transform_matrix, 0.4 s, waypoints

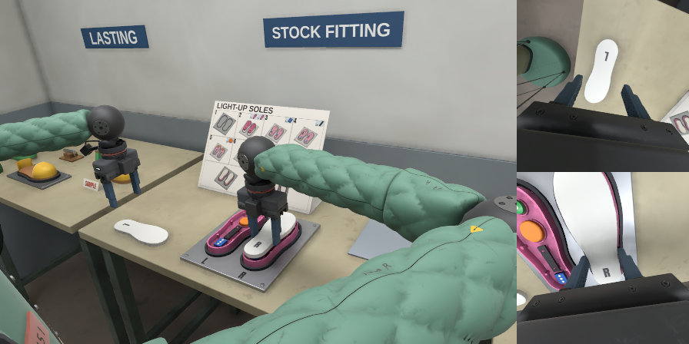R 628 197 53, 0 0 -100, 31 -95 0, 52. L 417 538 114, 0 0 -100, 92 38 0, 71. Base. Camera 191 -419 574, 52 74 -42, 79 -60 -8
right matrix: 0.952 0.306 0.003 0.628 0.306 -0.952 -0.003 0.197 0.002 0.004 -1.000 0.053; gripper: 0.052
left matrix: -0.384 0.923 -0.001 0.417 0.923 0.384 0.000 0.538 0.000 -0.001 -1.000 0.114; gripper: 0.071
base: 0.000 0.000 0.000

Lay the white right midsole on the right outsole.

right matrix: 0.954 0.301 -0.002 0.628 0.301 -0.954 -0.001 0.196 -0.002 0.001 -1.000 0.051; gripper: 0.049
left matrix: -0.387 0.922 0.000 0.417 0.922 0.387 0.000 0.538 0.000 0.000 -1.000 0.114
